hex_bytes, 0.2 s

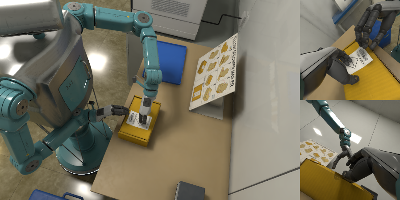R -58 891 491, 91 41 10, 42 -90 -12, 19, tips 17 30 124, 21 65 126, 4 65 125. L 36 905 492, 2 99 11, 16 -12 98, 49, tips 15 -16 125, 22 -83 125, 4 -78 125. Base. Camera 1843, 6 84 54, 100 -7 0

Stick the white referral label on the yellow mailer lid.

8057FF7FB800800800C848008008008008008008008008007FB8008028008008007778008008007FE8327F7800800800800800800
